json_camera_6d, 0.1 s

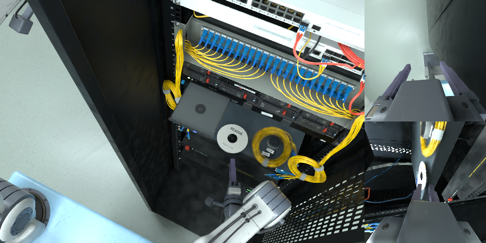R 181 155 1224, 6 -75 65, -2 65 76, 18. L -219 -160 710, 0 39 92, 90 41 -17, 80. Camera 1219, 0 -39 -92
{"right": {"position": [0.181, 0.155, 1.224], "rotation": [0.998, 0.064, -0.024, -0.024, 0.653, 0.757], "gripper": 0.018}, "left": {"position": [-0.219, -0.160, 0.710], "rotation": [0.440, -0.825, 0.354, 0.898, 0.405, -0.171], "gripper": 0.080}}

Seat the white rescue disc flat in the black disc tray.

{"right": {"position": [0.181, 0.154, 1.224], "rotation": [0.998, 0.065, -0.023, -0.024, 0.644, 0.765], "gripper": 0.018}, "left": {"position": [-0.219, -0.160, 0.710], "rotation": [0.440, -0.825, 0.354, 0.898, 0.405, -0.171], "gripper": 0.080}}
